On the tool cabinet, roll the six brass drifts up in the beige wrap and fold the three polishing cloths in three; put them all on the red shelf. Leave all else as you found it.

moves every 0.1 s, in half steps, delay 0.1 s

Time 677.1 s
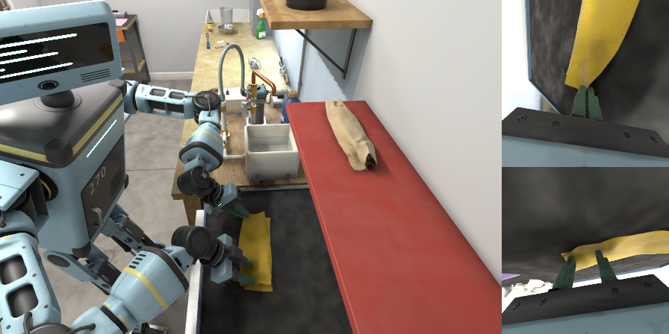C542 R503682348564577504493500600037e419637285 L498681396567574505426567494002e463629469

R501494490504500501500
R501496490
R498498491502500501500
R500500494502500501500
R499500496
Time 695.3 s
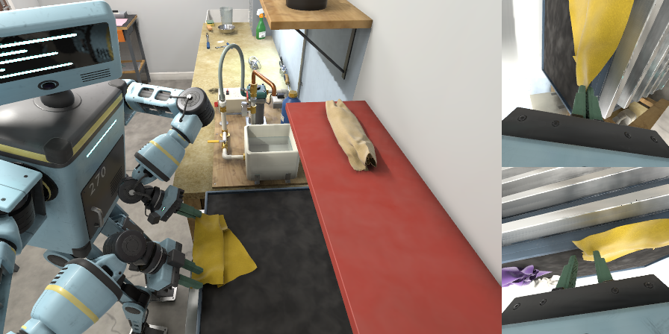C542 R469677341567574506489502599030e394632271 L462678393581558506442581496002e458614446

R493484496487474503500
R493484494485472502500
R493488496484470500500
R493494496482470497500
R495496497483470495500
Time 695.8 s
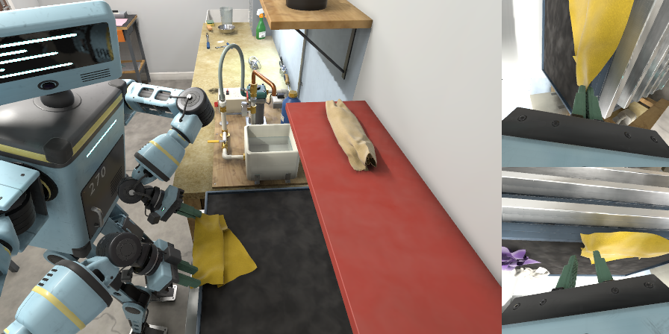C542 R467673340564576512462517591030e389628269 L462678393581558506442581496002e458614446

R494496498483472493500
R494498498483472493500
R494498498481472493500
R494498498481472493500
R494498498481470495500
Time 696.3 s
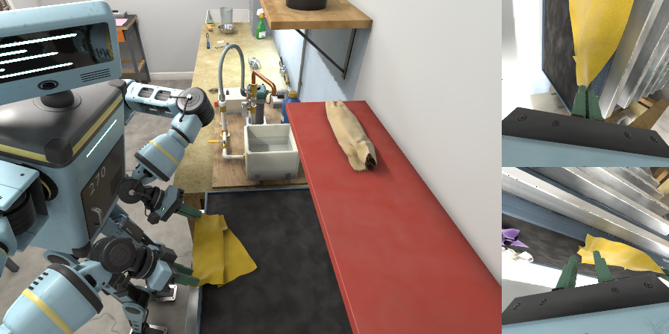C542 R466672340565574516441535573030e384626268 L462678393581558506442581496002e458614446

R495500497483470495500
R495500497483472493500
R494500498481472493500
R494500500481472493500
R494502498483472493500
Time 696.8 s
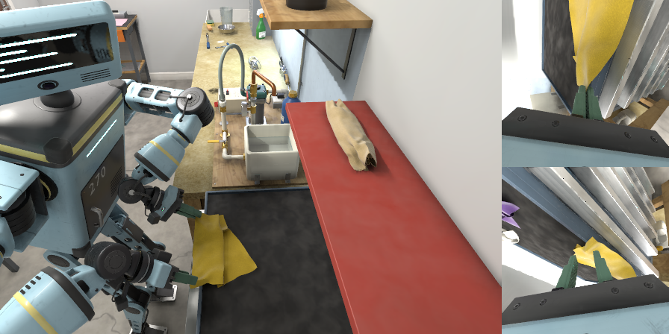C542 R464672339564574521427550547030e381625267 L462678393581558506442581496002e458614446

R494504498483472495500
R496504499481472493500
R496504499482472491500
R496504499482472491500
R496506499482472489500
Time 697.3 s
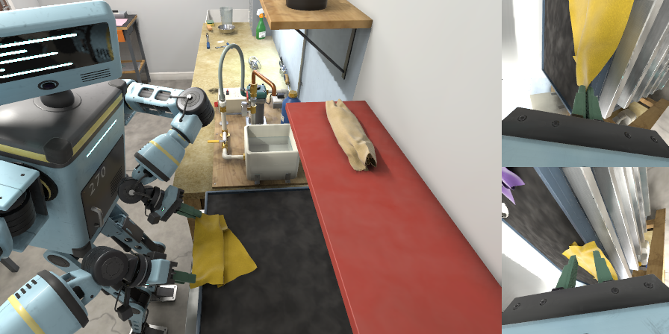C542 R463673339563573525423561517030e377624267 L462678393581558506442581496002e458614446

R496506499482472489500
R498506499482474489500
R498508501482474489500
R498510501482472489500
R498510499482472491500
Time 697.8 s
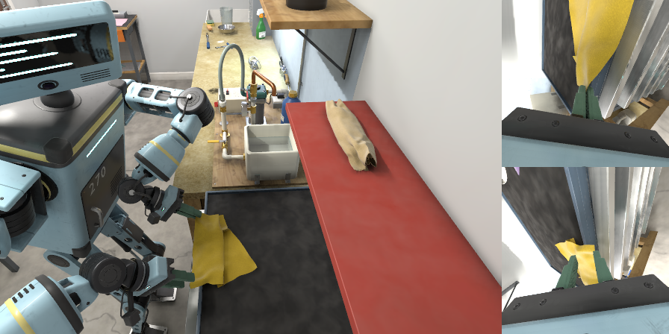C542 R462675339564571529429569486030e375624267 L462678393581558506442581496002e458614446

R498510499484474492500
R498512501486478490500
R498516499492486492500
R498520499500494494500
R500518500
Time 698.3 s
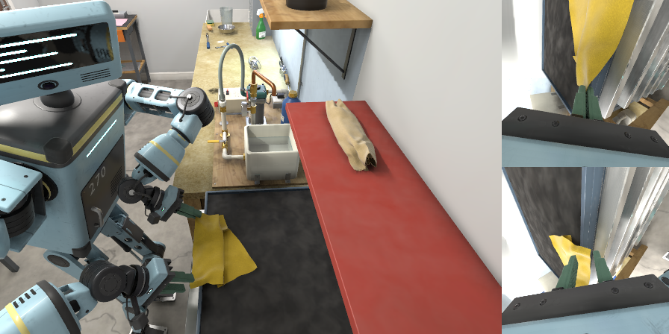C542 R462679339565569533439573468030e373624267 L462678393581558506442581496002e458614446

R500514500502500499500
hold
hold
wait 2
R503500503
R507500504
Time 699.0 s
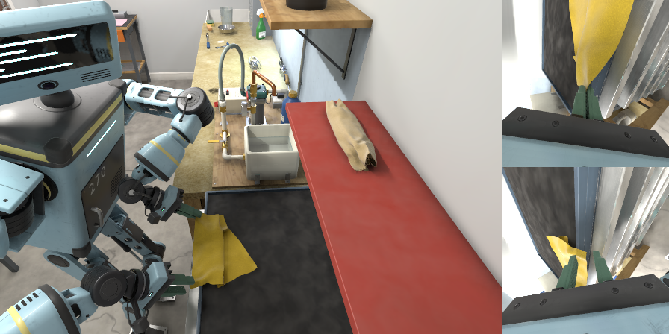C542 R462681339565568533439573469030e374625267 L462678393581558506442581496002e458614446

R510500503
R510500503
R509500504
R509500504
R509500504
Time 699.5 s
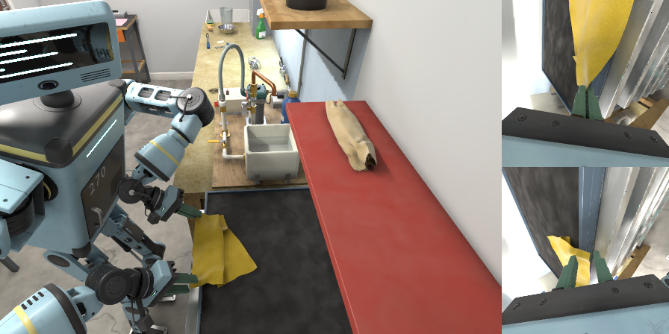C542 R464681340565568533439573469030e377626267 L462678393581558506442581496002e458614446

R508500502
R506500502498500499500
Re508494500
hold
hold
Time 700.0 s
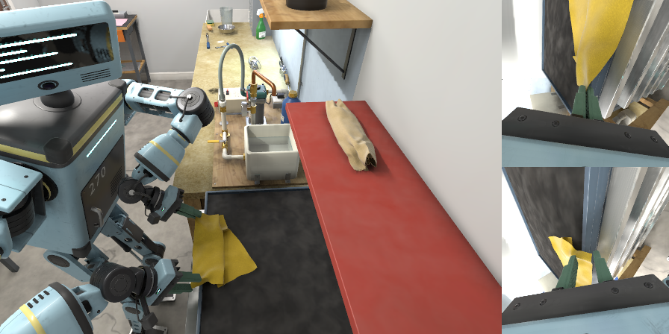C542 R466681340565568533439573468030e379626267 L462678393581558506442581496002e458614446

hold
R500502500
hold
R500500500500500500470
R501494502
R501488502
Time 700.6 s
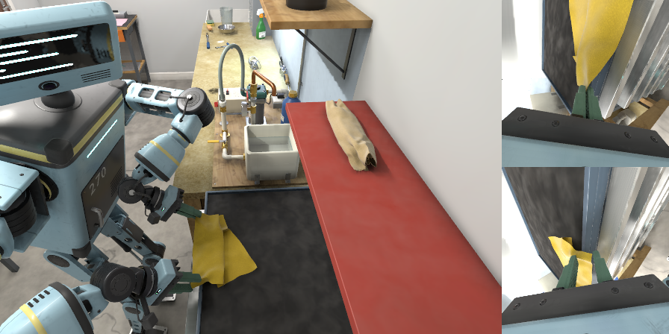C542 R466681340565568533439573468014e379626267 L462678393581558506442581496002e458614446

R501490502
hold
hold
hold
hold
L500500500498500499514
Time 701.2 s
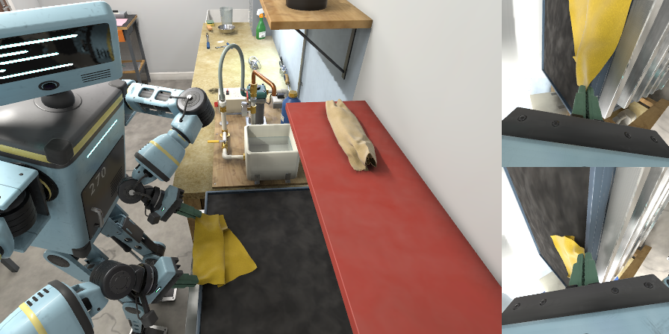C542 R466680341565568533439573468001e379625267 L462678393581558506442581496002e458614446

L500500500498500499512
hold
hold
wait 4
L493498502e496490493
L489498503e493484488
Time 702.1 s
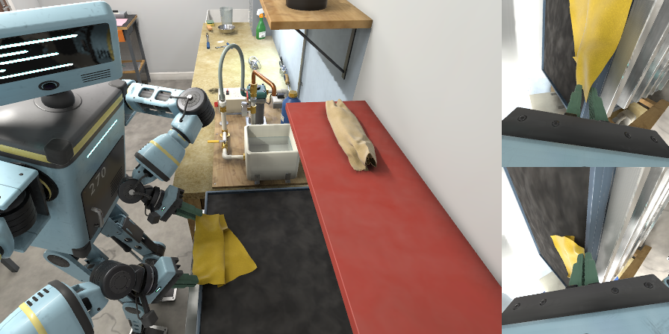C542 R466680341565568533439573468001e379625267 L462678393581558506442581496014e458613446

hold
hold
hold
R500500500
hold
hold
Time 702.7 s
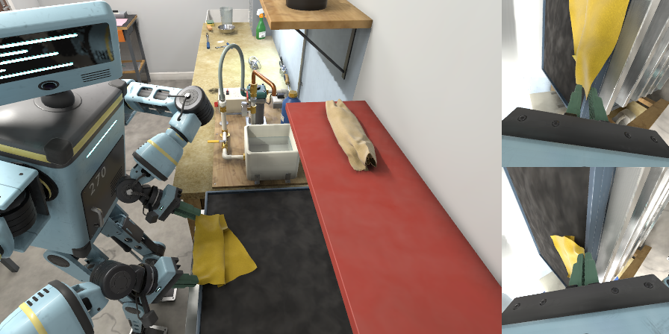C542 R466680341565568533439573468001e379625267 L461678393581558506442581496014e458612445

L500500500500500500486
hold
hold
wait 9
R504486499499502502500 L504488501501500502500
R509472498498506506500 L508474502500500506500e500464515
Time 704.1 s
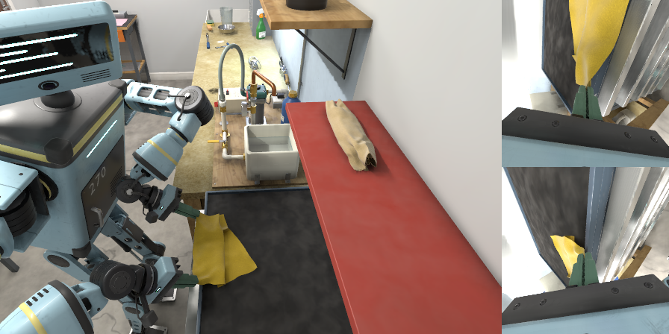C542 R466679341565569533439573469001e379625267 L461678393581558506442581496002e458612446

R513460499498508508500 L514462504499500510500e499442520
R515454500497510510500 L516454502498500514500e500446531
R517450498496510509500 L518450503500500515500
R519444499496510509500 L522446504500500515500
R518446501497508510500 L524448504498500514500
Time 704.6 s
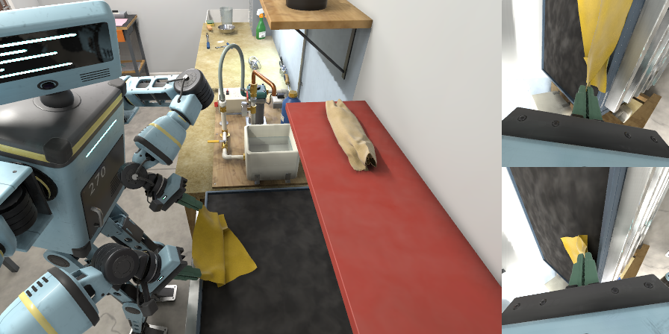C542 R470667340562574525431567472001e386622268 L465666394574567505433574496002e458599455

R520444501497506510500 L522446502499500512500
R522444502496506509500 L522448502499500510500
R523444500496506509500 L524448502499500510500
R522446502498506508500 L524448504499500512500
R520444501498506508500 L522446504499500512500
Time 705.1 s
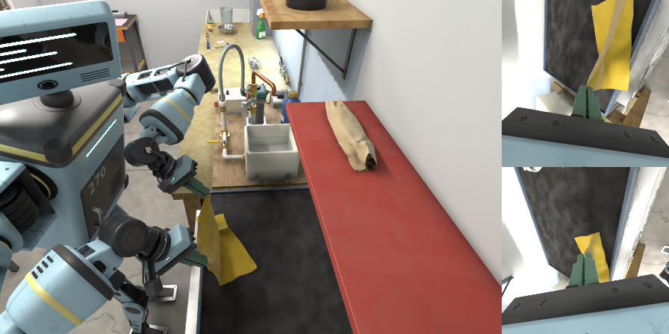C542 R475652341557580520424560474001e396618271 L471651395566575505425566495002e459593464

R520444501496506509500 L522446502499500512500
R520444501496506509500 L522446502499498512500
R520446501498506508500 L522446502499500512500e492476514
R520446501498504508500 L520444503499500510500
R518444501498504508500 L518444503499500510500
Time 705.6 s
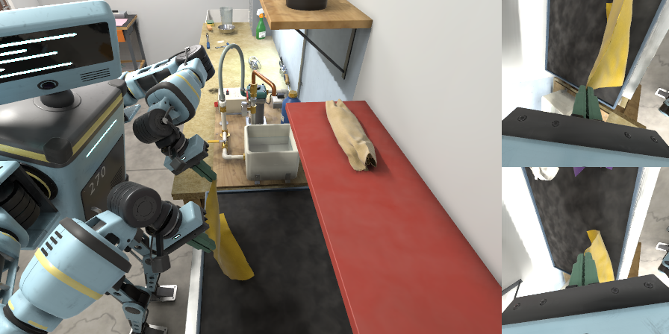C542 R481637341551585515418553477001e407612276 L477636396556582504418557494002e457587470

R516444500498504506500e528468520 L516446500499500512500
R516452500498502506500e524470519 L516452502499500510500
R515460500498502506500e521476516 L514458502500500508500
R510470501499502504500 L510468501500500506500
R506478500 L506480500501500504500
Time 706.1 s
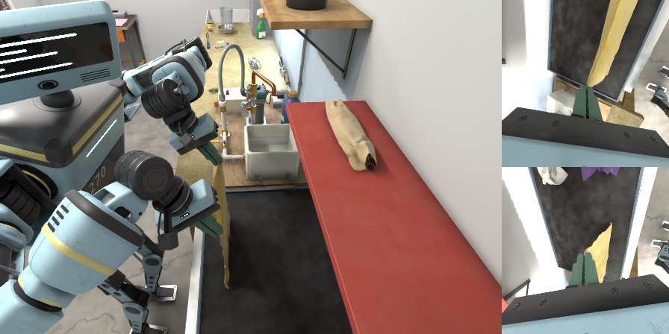C542 R485623341546588512415548479001e413605280 L481623396548587503413549494002e456584470

R504486499 L502488499499500502500
hold
hold
R500502500499500502500
hold
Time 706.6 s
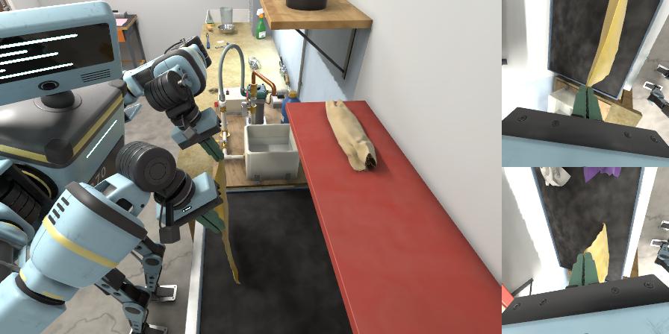C542 R485621341546588512415548479001e414604281 L481621396547588503412547494002e455584470

R500500500
hold
hold
hold
hold
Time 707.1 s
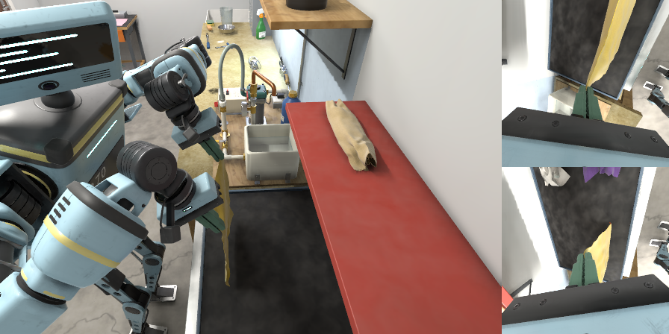C542 R485621341545588512414547478001e414604281 L481621396547588503412547494002e455584470

hold
hold
hold
hold
hold
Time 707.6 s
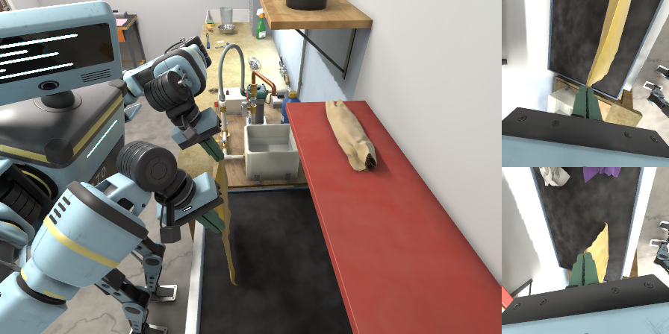C542 R485621341545588512414547478001e414604281 L481621396547588503412547494002e455584470

hold
hold
hold
hold
hold
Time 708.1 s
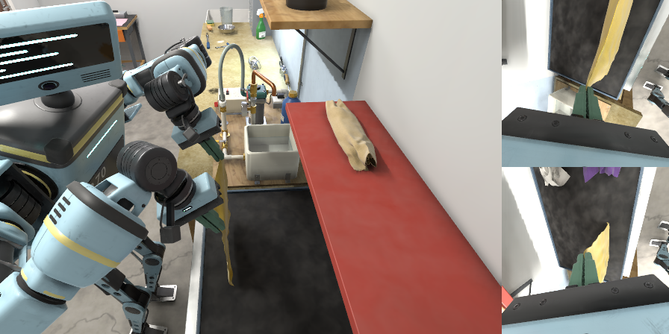C542 R485621341545588512414547478001e414604281 L481621396547588503412547494002e455584470

hold
hold
hold
hold
hold
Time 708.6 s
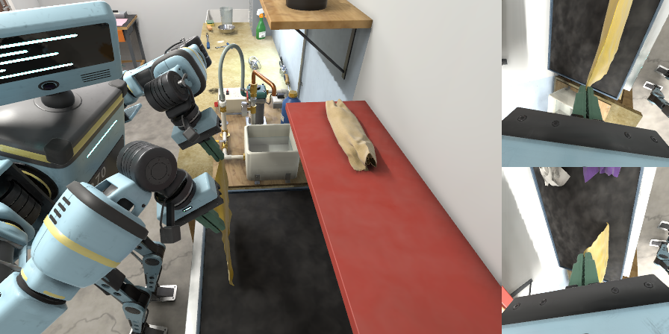C542 R485621341545588512414547478001e414604281 L481621396547588503412547494002e455584470

hold
R498506499 L499506502
R496514501499502502500 L498514501499500502500
R494520500 L496520501501500504500
R492522500498500501500 L493524502
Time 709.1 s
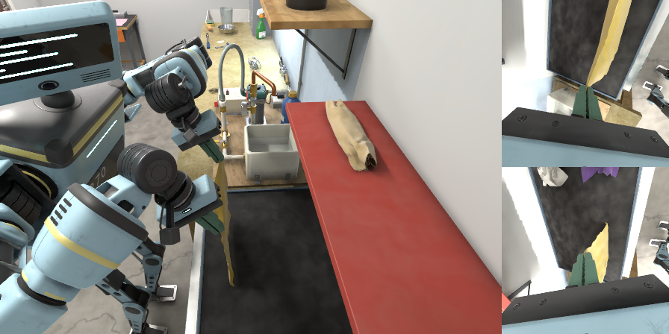C542 R485624341545589511414546479001e413605280 L481624396546589503411546494002e456585470

R488524499497500503500 L489526501499500504500
R486526498499500504500 L486524498499500504500
R484524498499500504500 L482522499501500504500
R480522499499500504500 L480522499501500504500
R478520498499500504500 L480522499499500504500
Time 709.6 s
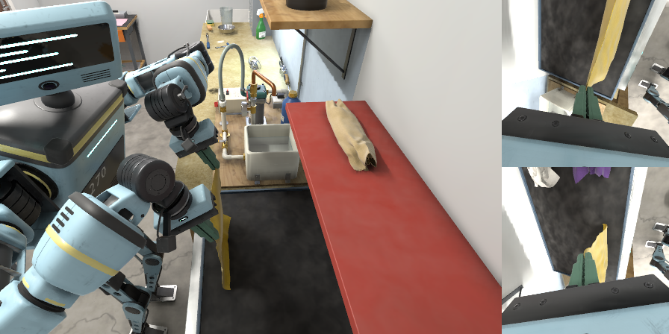C542 R481630341542590510413543478001e411607279 L477630396543590504410543494002e457588471

R480520499501500504500 L480522499499500504500e501502498
R480520499501500504500 L478520498499500504500
R478520498499500504500 L476518498499500504500
R476518498499500504500 L476518498501500504500
R475516500499500504500 L478516498501500504500
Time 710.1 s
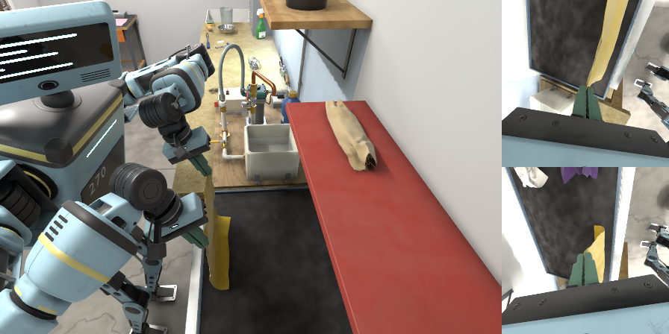C542 R475636340539591510411540478001e408609277 L471636395540591503409540494002e458589470

R475516500499500504500 L475516500
R476516498499500504500 L473516499499500504500
R476516498499500504500 L474516497499500504500
R473516499499500504500 L476516498500500506500
R474514497499500504500 L476514498
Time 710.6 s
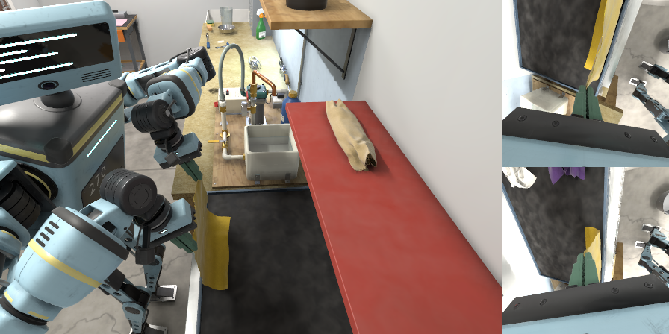C542 R468640340536593509410537478001e404611275 L464640395537593503407537493002e459591469

R476514498499500504500 L473514499499500504500
R478512498499500504500 L476514498499500504500
R480510499499500504500 L482510499
R485508500 L485508500
R490506499499500502500 L490506499499500502500
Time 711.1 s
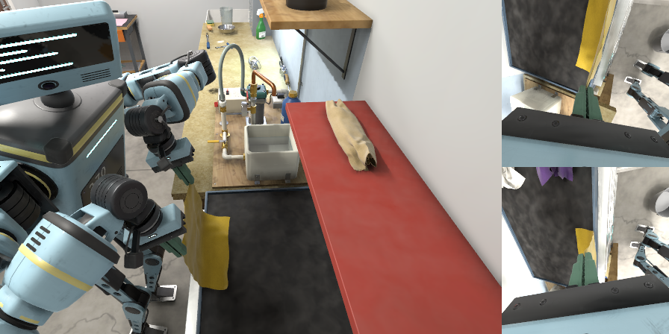C542 R462643340534594508409535477001e402612273 L458643395535594503406535493002e459593468

hold
hold
hold
hold
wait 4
R494500500499500502500 L494498500501500502500
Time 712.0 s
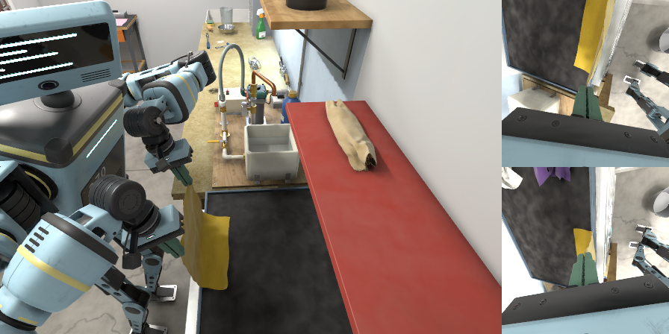C542 R462644340533594508409534477001e401612273 L458644395534594502406534493002e459593468

R487498501499500504500 L488498499501500504500
R482498499498500506500 L482498497498500506500
R480498499498500508500 L478498498498500506500
R476498498498500508500 L476498498500500508500
R476498498498500508500e492490498 L476498498500500508500
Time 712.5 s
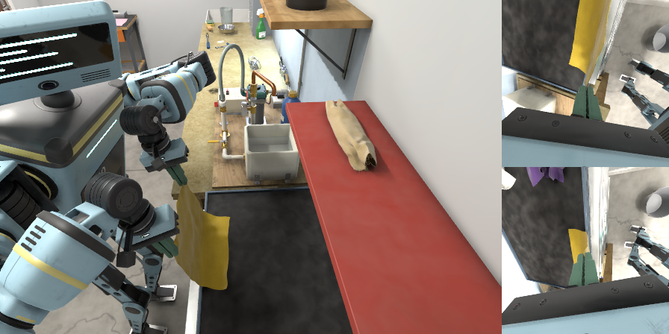C542 R457643339528596507407529477001e401612273 L453643394529596502405529493002e459593467

R474500497499500510500 L474500497500500508500
R476500498499500510500 L474500497500502508500
R478502498498500508500 L478502498500502508500
R482502499498500506500 L482502499500500506500
R485502500499500504500 L485502500498498506500
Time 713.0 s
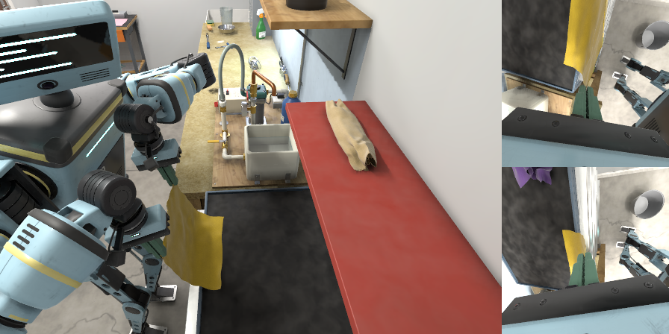C542 R450643339521598505405522477001e399610272 L447643394522597502403523494002e459594465

R490500499 L490502499499500504500
R496500499499500502500
L498500499
hold
hold
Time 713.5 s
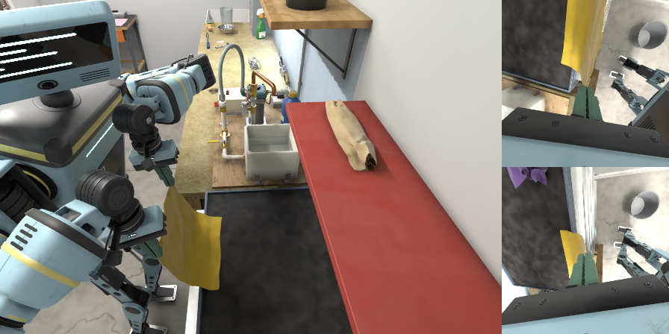C542 R449644339520598505405521477001e399610272 L445643394521598502402521494002e459594465

hold
hold
hold
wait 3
R506500502501500498500 L508500500
R512500501 L514500502501498498500
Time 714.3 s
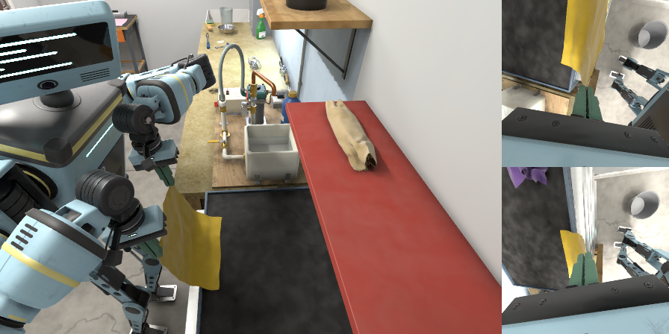C542 R450643339521598505405521477001e399610272 L446643394521598502402521494002e459594465

R520500501501500496500 L520502503499498496500
R525502500500500494500 L524502502499500496500
R527502501500500494500 L529502501501500496500
R529502501502500494500 L529502501502500494500
R529502501 L529502501500500494500e498492508
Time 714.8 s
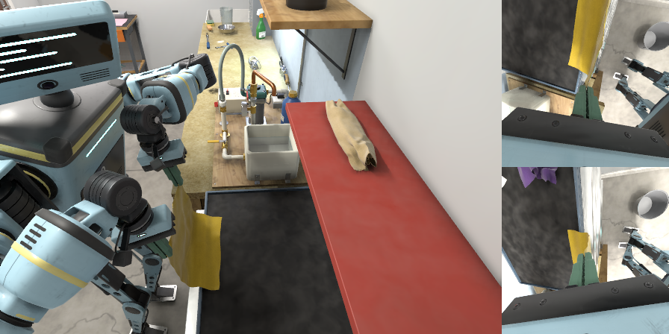C542 R456644339525597506406526477001e401611273 L452644394525597502403525493002e459595467

R529502501502498494500 L531500502500500494500
R530500504502500492500 L530500504500500494500
R530500504502500492500 L528502503500500494500
R529502501502500494500 L529502501500500492500
R529502501502500494500 L529502501502500492500
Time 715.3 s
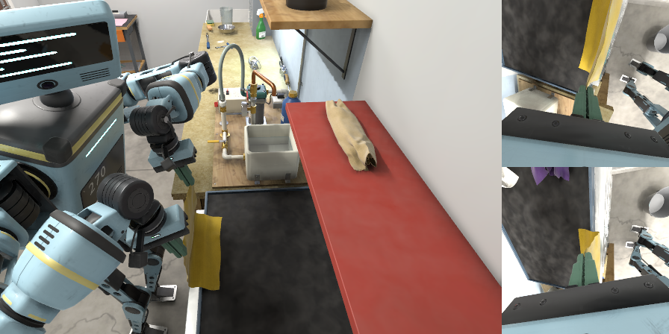C542 R464644340530595508408531477001e404612274 L461644395531595502405531493002e459594469

R529504501502500492500 L531504502502500494500
R529506501502500492500 L529506501500500494500
R526512503502500494500 L526512503500500494500
R522516502502500494500 L522516502500500494500
R520518501 L520518501502500494500
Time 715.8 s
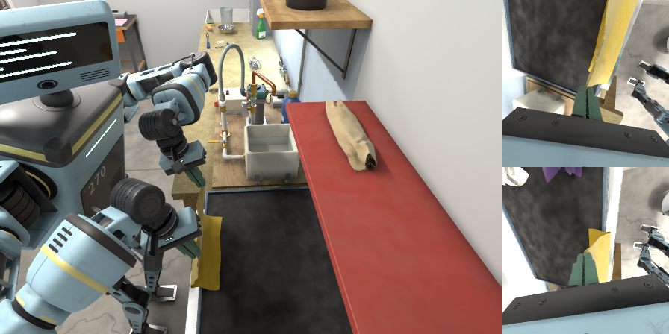C542 R472647341536593509410537477001e406614275 L468647395537593503407537493002e460595470

R518520501501500496500 L518520501501500496500
R518522501501500496500 L518522501499500496500
R518522501500500494500e502502501 L518522503499500496500
R518522503 L518520501
R516520502501500496500 L518522501501500498500
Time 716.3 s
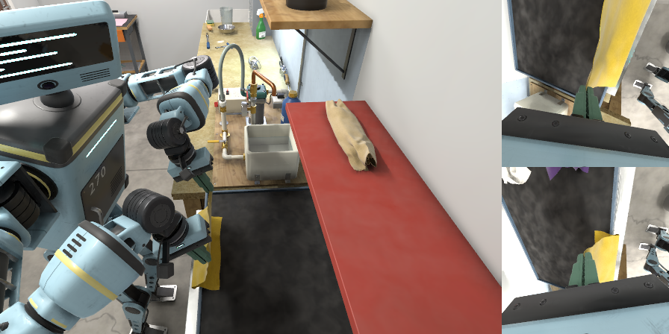C542 R477653341539592509411540477001e408615276 L473652396540592503409540493002e461599470

R516520500 L516522502501500496500
R515522500501500498500 L514524502
R514522502501500498500 L513520499
R510518501 L510518501501500498500
R508514500 L508512500
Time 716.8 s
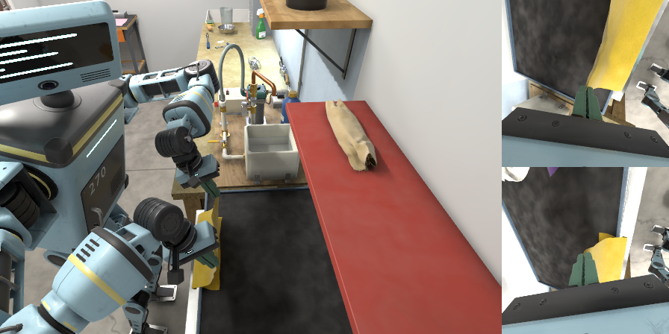C542 R481658341541591510412542478001e409618276 L477658396542591503409542493002e462602470

R506510500501500498500 L504510501
hold
hold
hold
hold
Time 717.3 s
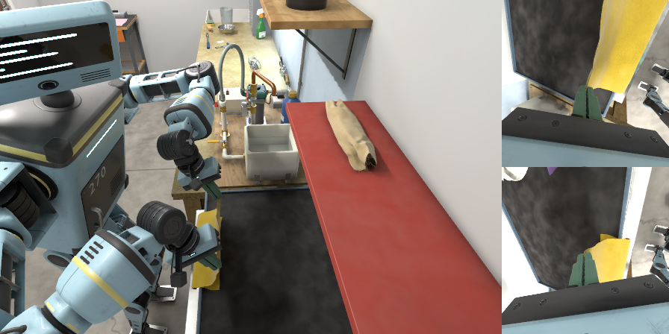C542 R481659341541590510412543478001e409618276 L477659396542591503410542493002e462603470

R500500500
R502502501500496500500 L504502499
R508504502500490500500 L509504498
R512508501502482501500 L513508499498500499500e499498502
R516512502502476501500 L516512500
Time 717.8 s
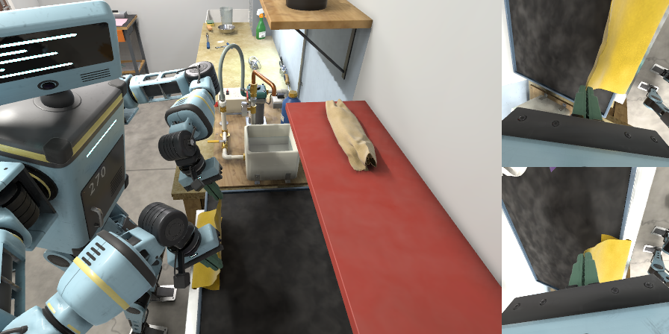C542 R483660341540590514414543471001e409619276 L479660396542591503410542493002e462603471

R515516500500480500500 L516514500499500498500
R510522501501490498500 L512520501501502496500
R504522499502496494500 L504522501502502494500
R496520499504498491500 L494520498501500490500
R486516498505500489500 L486516498499500489500
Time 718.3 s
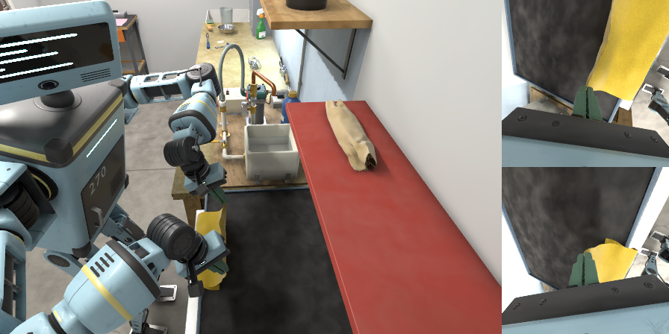C542 R485666341542589519419546464001e407622276 L481665396547588503412547494002e462605470

R480510499505500489500 L480510499501500490500
R478506498504500491500 L478506498501500488500
R478502498504500491500 L478502498501500488500
R478504498504500491500 L478504498501500490500
R475506500504500491500 L478506498501500490500
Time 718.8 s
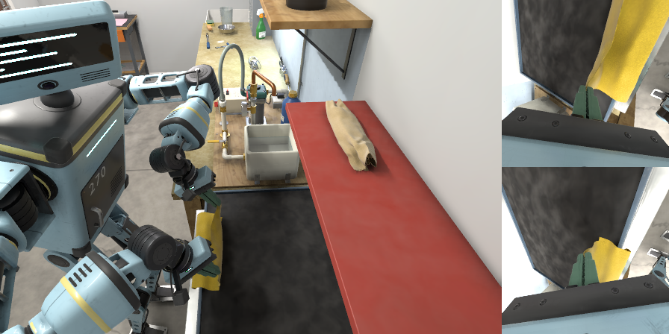C542 R479667341550584523424555466001e398623272 L476667396555583503417556494002e462605467

R477508500504500491500 L478508498501500490500
R478508498505500489500 L478508498501500490500
R480510499505500489500 L478510498501500490500
R480512499504500491500 L480512499503500490500
R480512499504500493500 L480512499503500490500
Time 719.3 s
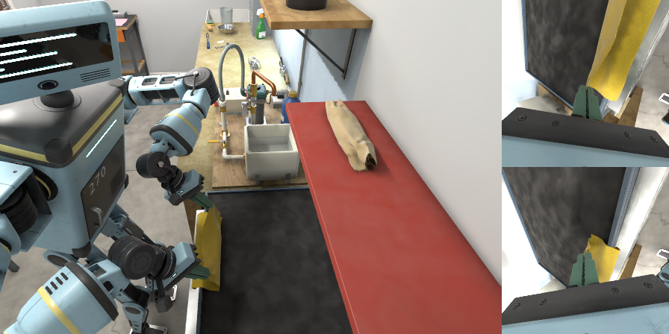C542 R473670340558577526429563469001e389624269 L470670395563577504423563495002e461606462

R480512499504500493500 L482512499501498490500e496500476
R480514499503500490500 L480514499500500492500e496500476
R480514499503500490500 L480514499500500492500
R482512499504500493500 L482514499500500492500
R486510498503500495500 L486512498500500492500
